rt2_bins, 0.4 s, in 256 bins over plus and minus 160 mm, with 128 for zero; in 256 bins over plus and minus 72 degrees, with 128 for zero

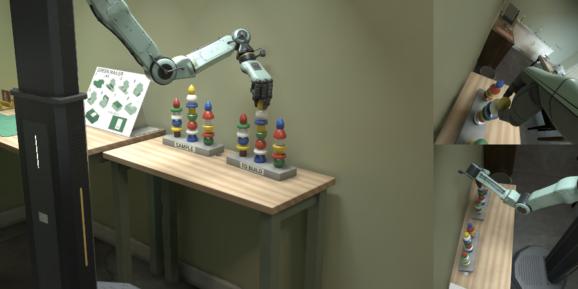R 562 -372 263, 0 0 -100, -39 -92 0, 15, tips 17 33 148, 20 79 150, 8 54 76, -13 52 67. Camera -1238 -1545 738, 76 59 -28, 61 -79 0

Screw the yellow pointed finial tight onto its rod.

0 128 128 128 128 128 153 208 128 123 128 127 134 129 128 127 130 128 127 130
